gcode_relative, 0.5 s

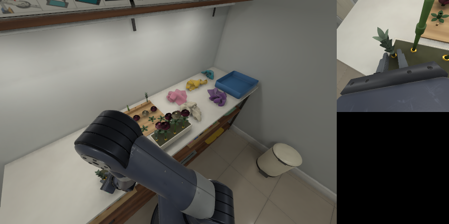R 248 448 80, 30 70 -65, 92 -39 0, 26. Base. Camera 20 146 774, 69 -8 -72, -11 -99 0

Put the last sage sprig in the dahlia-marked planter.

G91 G1 X10.0 Y-37.0 Z61.9 A0.0 B0.0 C-2.9 S25.7
